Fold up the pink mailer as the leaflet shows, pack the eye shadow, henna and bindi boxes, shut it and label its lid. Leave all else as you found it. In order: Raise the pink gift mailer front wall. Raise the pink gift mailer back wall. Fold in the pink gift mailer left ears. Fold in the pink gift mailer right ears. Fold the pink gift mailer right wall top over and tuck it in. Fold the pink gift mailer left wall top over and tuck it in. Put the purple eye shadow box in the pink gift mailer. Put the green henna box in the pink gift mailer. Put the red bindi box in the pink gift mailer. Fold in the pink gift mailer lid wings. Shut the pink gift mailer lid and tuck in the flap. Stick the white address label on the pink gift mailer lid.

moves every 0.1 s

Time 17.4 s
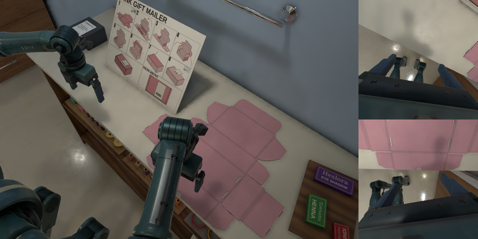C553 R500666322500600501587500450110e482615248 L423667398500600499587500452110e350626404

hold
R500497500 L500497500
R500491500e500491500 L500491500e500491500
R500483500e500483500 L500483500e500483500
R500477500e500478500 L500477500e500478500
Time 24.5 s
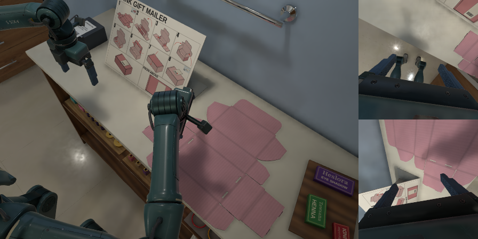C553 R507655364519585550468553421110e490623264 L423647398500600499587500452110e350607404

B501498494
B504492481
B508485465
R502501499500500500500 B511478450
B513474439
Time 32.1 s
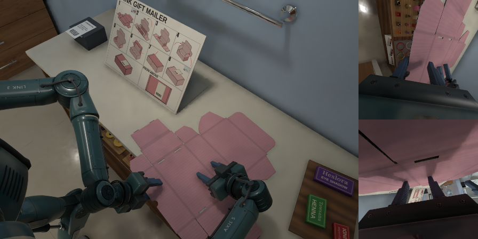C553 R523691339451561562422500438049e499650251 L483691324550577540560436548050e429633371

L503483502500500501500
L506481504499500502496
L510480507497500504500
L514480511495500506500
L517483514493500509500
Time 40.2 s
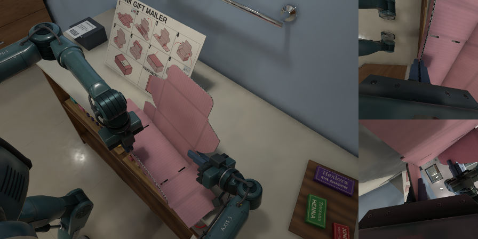C553 R511677347434525571425469441002e497655253 L463676350503600502578496562003e409617402

R490509520512500485500 L495513524501500498500
R490507518510499488500 L495510521501500499500
R491505516508499491500 L495507518501500499500
R494505513505500494500 L496505515
R495504510503500496500 L497504511
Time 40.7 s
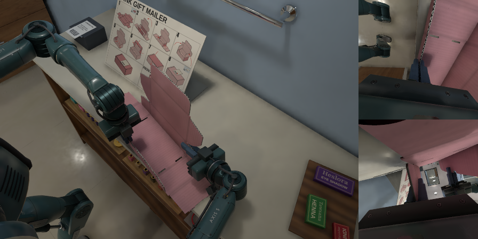C553 R506681357439526575421495438002e494659256 L460682362505600505578493562003e402619408

R497503506 L499503507
R499503504501499499500 L500503504500500499525
hold
R500500501502500500500
L500501501
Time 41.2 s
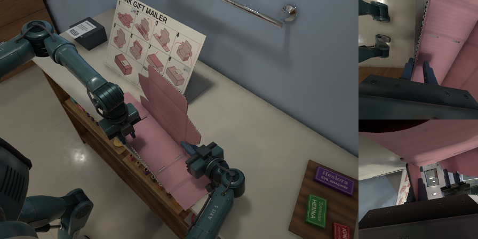C553 R505682358439526575422497438002e494659258 L459683363506600504578493562028e400620409

hold
hold
L499499501498500500539
R499500501499500499500 L495495506491500496500
R499500501498500498500 L491492513483500491540
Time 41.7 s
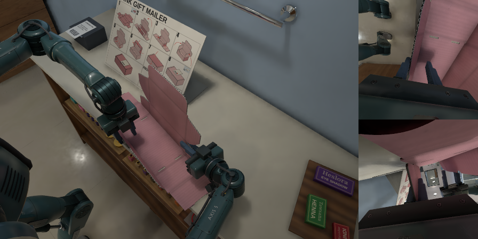C553 R505682358440527575421497438002e494659258 L458682365510599495578495563045e396621412

R499500501498500497500 L487493520475499485540
R499501501497500497500 L484495525470498481540
L483498527470497478540
L483502530471495476540
L479510533475493478534
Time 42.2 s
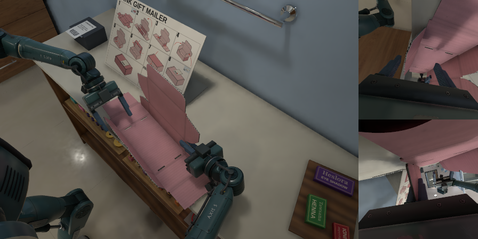C553 R505682359440529575421497438002e494659258 L449681379547572450573500569090e354632420

R500503500 L476517536480492481500
L482523529489491489500
L490525519496492496500
L497516508499496499500
hold
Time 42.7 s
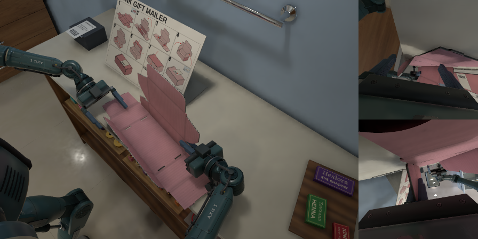C553 R505682359440528575421497438002e494659258 L442690391563557448564500577110e336637416

hold
hold
L508500510500495500500
L516501520500491500500
L520500521500492501500
L521500517e517500504
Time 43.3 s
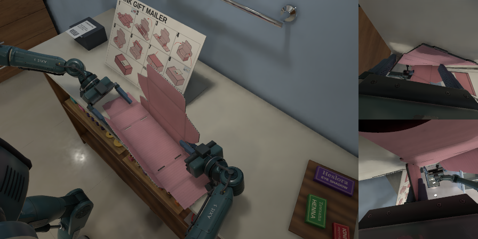C553 R505682359440528575421497438002e494659258 L448690397568557454556500583110e339638417

L523500513500498500500e521504503
L524500509500500500500e523507502
L519501502501508500500e526508501
L513500497501516500491
L504500494500518500500
